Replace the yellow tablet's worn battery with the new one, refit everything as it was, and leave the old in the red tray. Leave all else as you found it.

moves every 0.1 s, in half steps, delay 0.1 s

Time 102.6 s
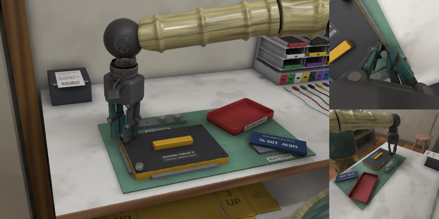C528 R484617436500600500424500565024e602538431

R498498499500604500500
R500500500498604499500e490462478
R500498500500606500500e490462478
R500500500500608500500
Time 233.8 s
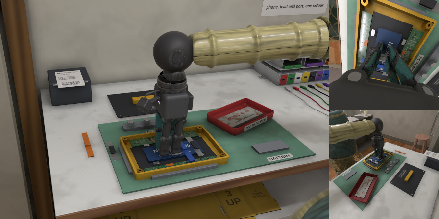C528 R510620428500600500467500594020e630555438

hold
hold
hold
hold
R496484499
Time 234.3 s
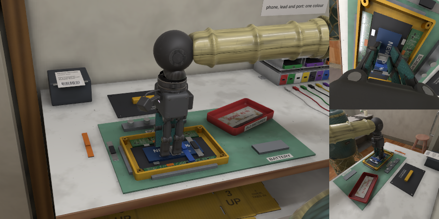C528 R510620428500600500467500594029e630555437

R489468501500500500505
R458472505e458486499
R423484511e423496504
R400496516e402500504
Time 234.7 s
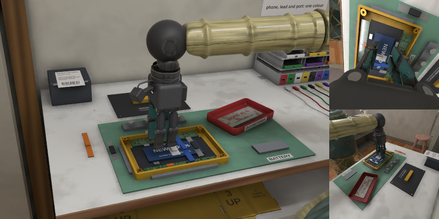C528 R501614429500600500467500594034e621552437

R394498516e394502501
R392500515e394502497
R392502515e396502491
R396504515e399508488
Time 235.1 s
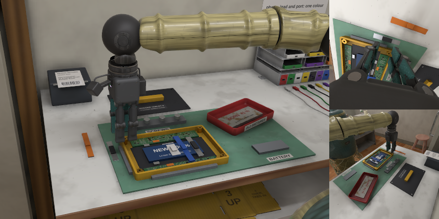C528 R478614433500600499467501594034e597553437

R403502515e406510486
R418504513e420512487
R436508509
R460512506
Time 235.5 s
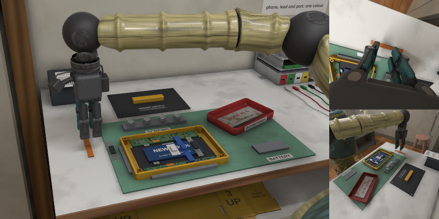C528 R459615435500600499467501594034e579555434

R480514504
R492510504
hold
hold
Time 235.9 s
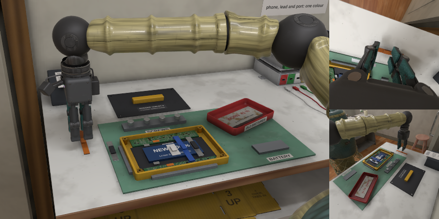C528 R457617436500600500467500594034e576556433

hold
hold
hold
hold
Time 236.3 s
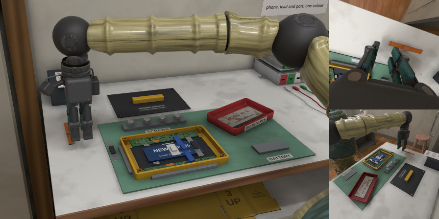C528 R457617436500600500467500594034e577556433

R486500510500500500497
R472500522
R455502534e453516489
R448504544e444522486
